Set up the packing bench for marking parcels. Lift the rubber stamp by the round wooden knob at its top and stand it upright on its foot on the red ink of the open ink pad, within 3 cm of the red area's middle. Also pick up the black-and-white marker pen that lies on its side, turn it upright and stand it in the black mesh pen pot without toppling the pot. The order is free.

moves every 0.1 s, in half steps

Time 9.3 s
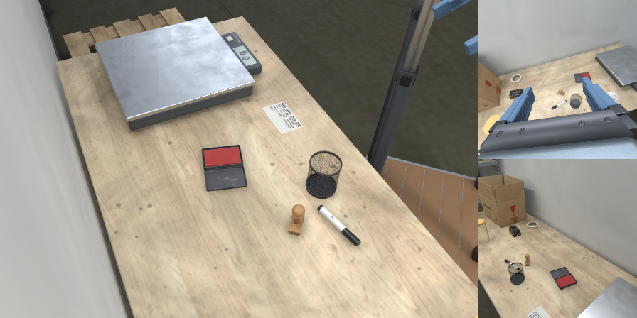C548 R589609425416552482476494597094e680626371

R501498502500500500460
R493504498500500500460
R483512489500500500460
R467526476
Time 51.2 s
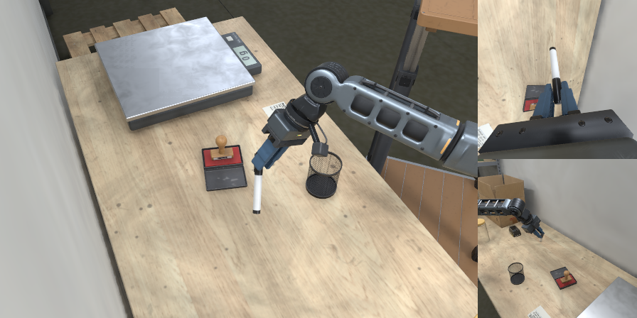C548 R511685416447584487435451442018e622650384

R551484532529474508500
R550484530529472508500e541504478
R550486530529472508500e540500480
R549486532529474508500
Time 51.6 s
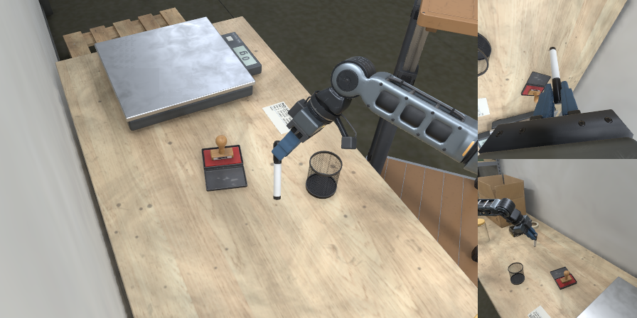C548 R522682422444583494452461421018e631650380

R550488534529474508500
R552490534527474509500
R551490532527472509500
R552490534529472508500
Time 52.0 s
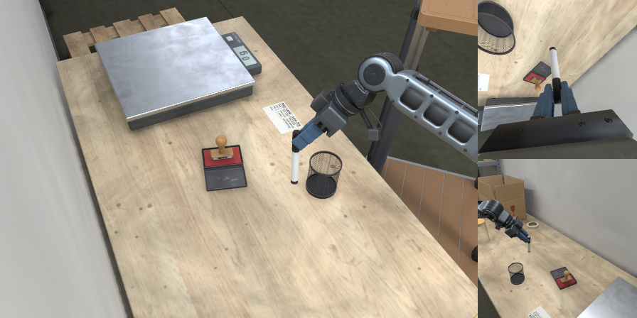C548 R532681429439579499471476407018e638652376

R552492535529474508500e537508486
R558494538527474509500e540504487
R569496544524478508500e541504489
R576500546521482505500
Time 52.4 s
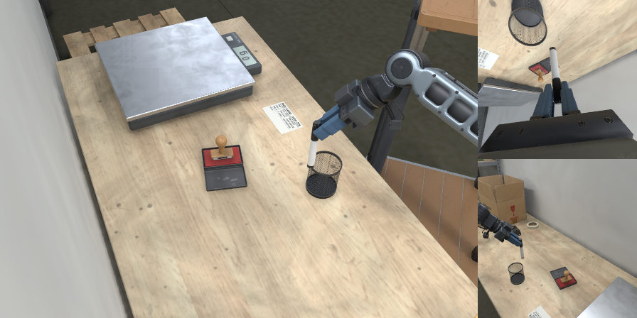C548 R543680435435576503488493401018e647654373

R561504536511488502500
R539506523
R521504515502500499500
R510502509
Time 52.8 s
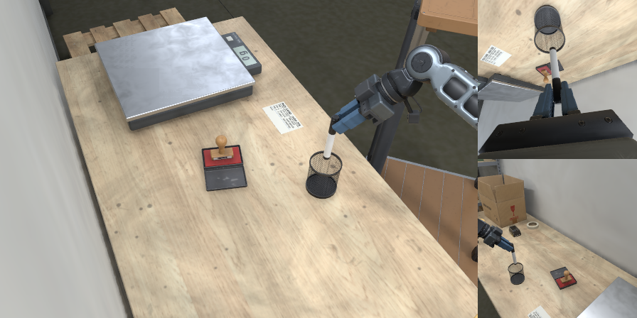C548 R554682442433574504494500400018e651654372

R504500505
hold
hold
R501496502
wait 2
R499498503
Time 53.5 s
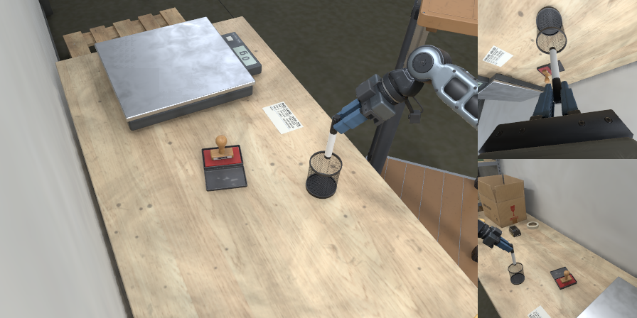C548 R555682442433574504494501400018e651654372

hold
hold
hold
R501510504
R501526504498500501500
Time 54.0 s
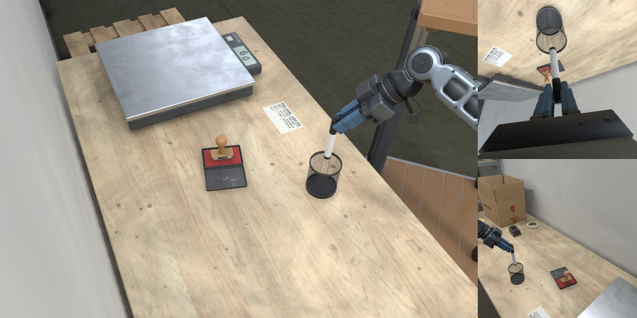C548 R554683443433575504494501400018e650655372

R501550504
R500570504e495536493
R497586503
R499590503
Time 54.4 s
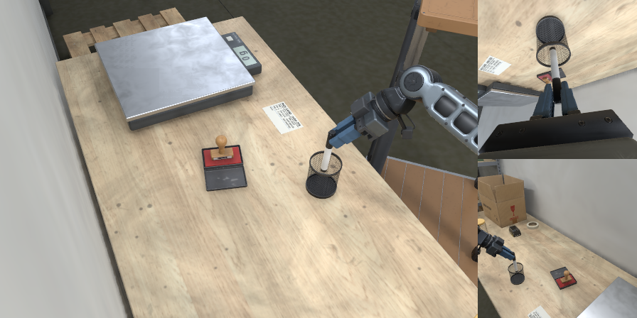C548 R554695443433574504494500400018e649662371

R499574503
R499552503
R501528502500498500500e497516499
R501514502
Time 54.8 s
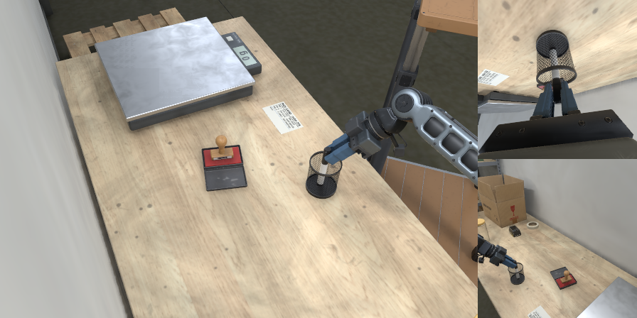C548 R553710443433574504494500400018e648671370

hold
hold
hold
R503496501498500501515
hold
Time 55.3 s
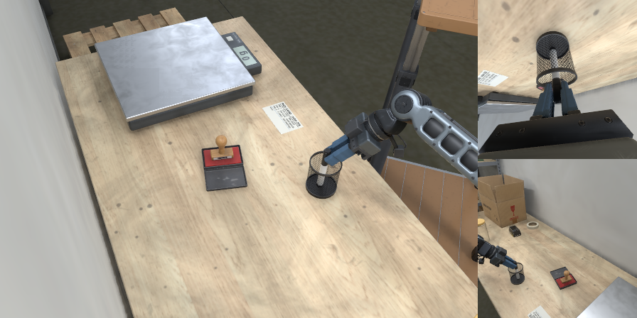C548 R554710443433574503495500400018e648671370

R501498502
hold
hold
hold
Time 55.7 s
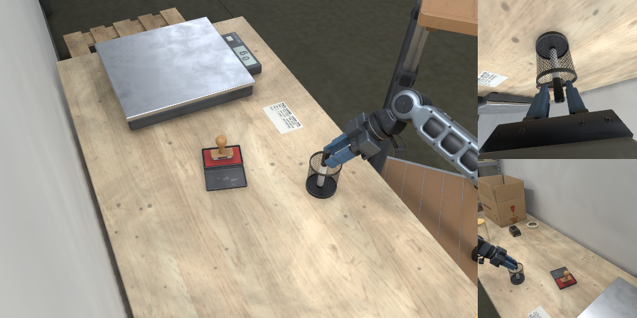C548 R554710443433574503495499400033e647671370

R501492502
R503486501
R507472502
R515452501
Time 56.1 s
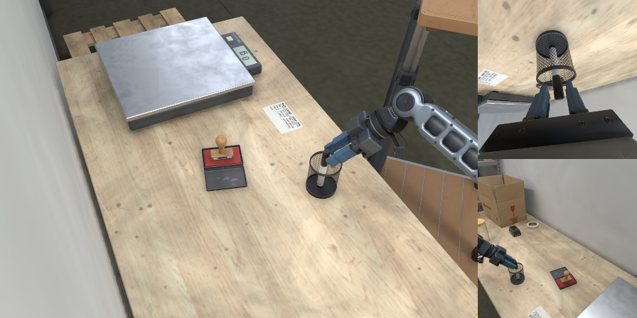C548 R554708443433574503495499400033e648670370

R526430501500500500537e528452500
R539414500e541442501
R547412499e548444503
R549420498e552454501
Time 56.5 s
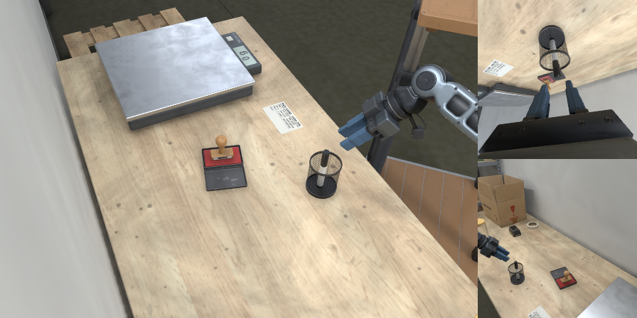C548 R560694442433574503495499400033e656659370

R542438499
R532460500
R520478501
R509490501
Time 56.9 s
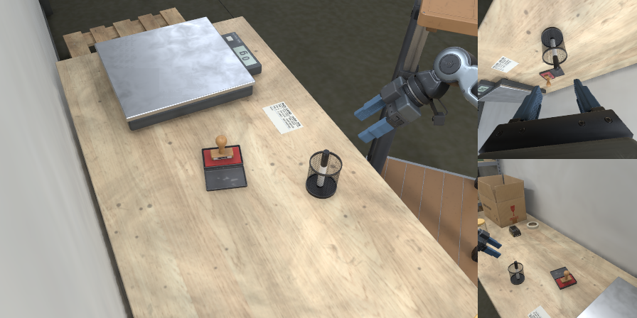C548 R568683442433574503495499400063e663654370

hold
hold
hold
hold
